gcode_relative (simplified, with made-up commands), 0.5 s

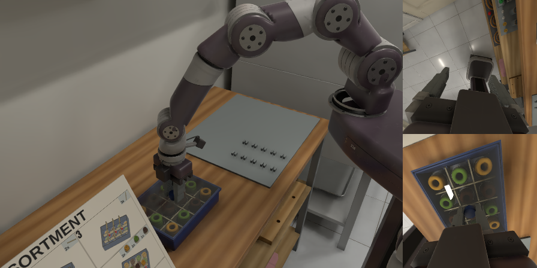R 476 -335 71, 1 -1 -100, 44 -90 1, 27. L 424 233 268, 0 0 -100, 0 -100 0, 94. Base. Camera 682 311 727, -34 -76 -56, -91 40 0

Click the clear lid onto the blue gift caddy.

T1 G91 G1 X0.8 Y0.1 Z6.9 A0.0 B0.0 C0.0 S17.4
T2 G91 G1 X0.7 Y-0.4 Z-0.2
